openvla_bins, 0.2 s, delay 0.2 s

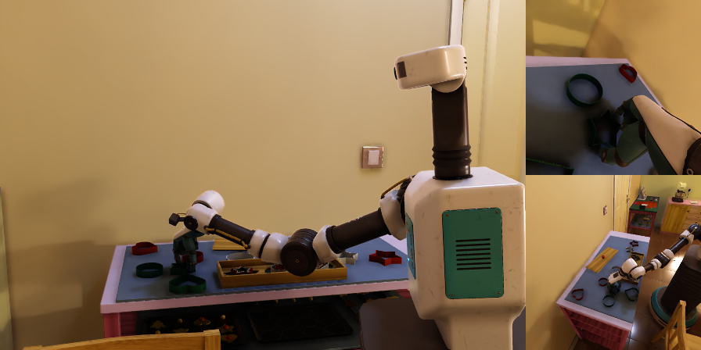R -233 268 1499, 0 99 15, -66 -12 74, 39, tips 15 10 124, 15 84 125, 6 43 74, -10 40 66, -22 39 59. Base. Camera 532, 0 -99 -16

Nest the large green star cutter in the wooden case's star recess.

128 128 128 128 128 128 58 128 135 128 128 121 128 128 128 128 128 128 128 128 128 128 128 128 128
